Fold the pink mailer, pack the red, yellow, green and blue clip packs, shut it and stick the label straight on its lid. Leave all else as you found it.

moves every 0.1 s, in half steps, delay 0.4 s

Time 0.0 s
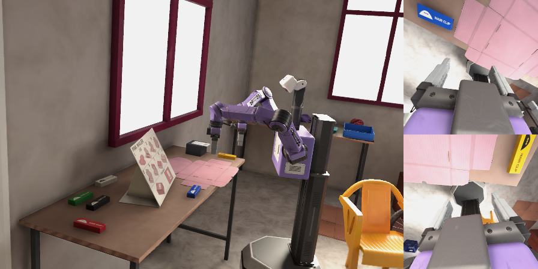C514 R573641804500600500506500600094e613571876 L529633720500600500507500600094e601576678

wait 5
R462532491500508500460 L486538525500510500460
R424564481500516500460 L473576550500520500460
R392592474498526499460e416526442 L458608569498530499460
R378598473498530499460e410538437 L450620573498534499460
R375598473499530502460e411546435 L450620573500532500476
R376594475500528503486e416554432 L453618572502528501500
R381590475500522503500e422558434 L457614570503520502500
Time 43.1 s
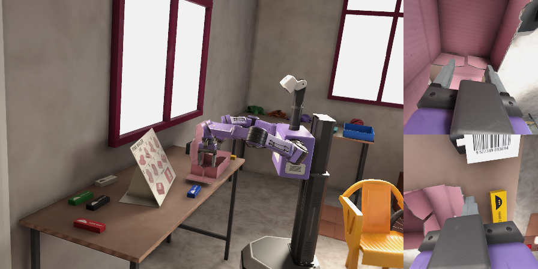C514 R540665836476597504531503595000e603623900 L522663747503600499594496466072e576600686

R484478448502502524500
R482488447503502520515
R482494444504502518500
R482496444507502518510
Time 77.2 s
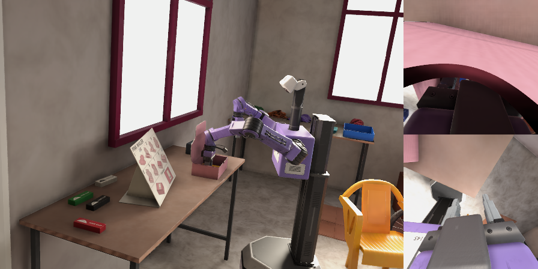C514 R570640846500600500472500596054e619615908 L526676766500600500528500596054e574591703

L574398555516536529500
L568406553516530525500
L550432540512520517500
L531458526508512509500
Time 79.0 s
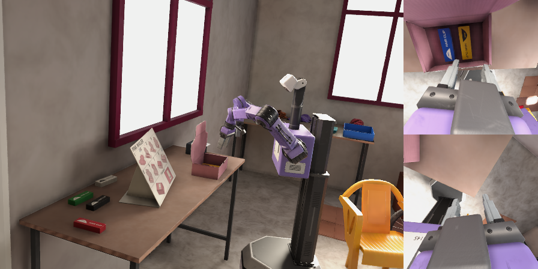C514 R570636846500600500472500596054e619612908 L544641780480597516554497584054e588574695

R500446500e500446500 L501446498e500446500
R500446500e500446500 L500446500e500446500
R500446500e500446500 L500446500e500446500
R500446500e500446500 L500446500e500446500
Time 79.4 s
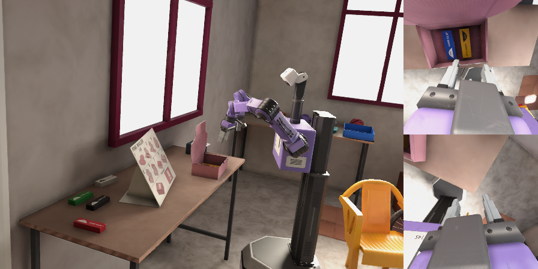C514 R570626846500600500472500596054e619602907 L544631780480597516554498584054e588564695

R500446500e500446500 L500446500e500446500
R500448500e500446500 L500448500e500446500
R500446500e500446500 L500448500e500446500
R500448500e500446500 L500448500e500446500
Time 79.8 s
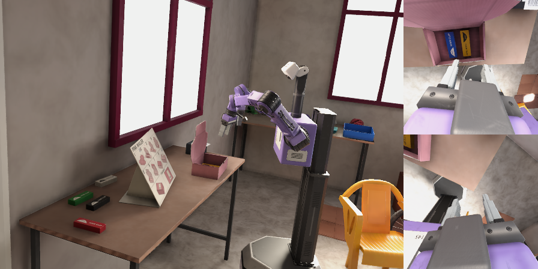C514 R570617846500600500472500596054e619593907 L544622780480597516554497584054e588555695

R500448500e500446500 L500448500e500446500
R500448500e500448500 L500448500e500446500
R501452498e500450500 L500454500e497448500
R501462498e502458501 L500464500e496456499
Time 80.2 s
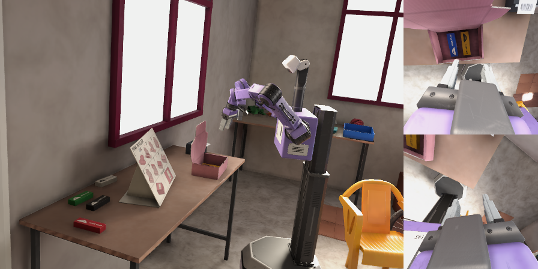C514 R570609846500600500472500596054e619586907 L544614780480597516554497584054e588549695

L501478498e496472499
hold
hold
hold
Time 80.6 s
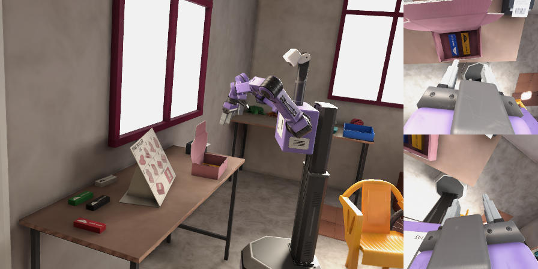C514 R570600846500600500472500596054e619576907 L544605780480597516554497584054e588538695

hold
L500498500 B500500503
B501500510
R500498500 B501500520
B502500529
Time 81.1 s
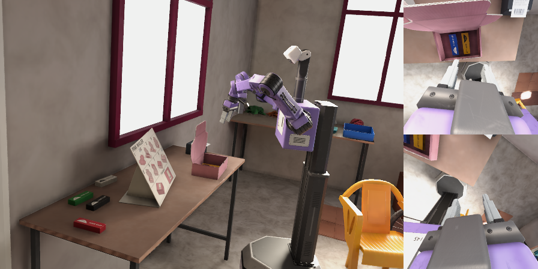C514 R570599846500600500472500596054e619574908 L544604780480597516554498584054e588536695

B502500537
L500500497 B503500544
R500500497 B503500552
B504500559
